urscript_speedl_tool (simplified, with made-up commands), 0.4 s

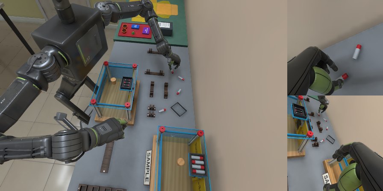R -103 580 204, 7 100 7, 74 -9 67, 64, tips 15 7 124, 23 86 125, 7 86 125, -10 40 66, -21 39 60. L 243 838 802, 0 100 -1, -98 0 -20, 11, tips 15 -28 125, 15 -65 125, 6 -44 74, -10 -40 66, -22 -39 60. Base. Camera 892, 2 83 55, 100 -3 0

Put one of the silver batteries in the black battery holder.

right: speedl(in_tool([0.002, -0.001, 0.000, 0.00, 0.00, 0.00]), a=5)
right: rq_move(84)
right: set_thumb([0.000, 0.000, 0.000])
right: set_index([0.000, 0.000, 0.000])
right: set_middle([0.000, 0.000, 0.000])
right: set_ring([0.000, 0.000, 0.000])
right: set_little([0.000, 0.000, 0.000])
left: speedl(in_tool([0.002, -0.005, 0.040, 0.01, -0.01, -0.11]), a=5)
left: rq_move(226)
left: set_thumb([0.000, 0.000, 0.000])
left: set_index([0.000, 0.000, 0.000])
left: set_middle([0.000, 0.000, 0.000])
left: set_ring([0.000, 0.000, 0.000])
left: set_little([0.000, 0.000, 0.000])
set_base([0.000, 0.000, 0.000])
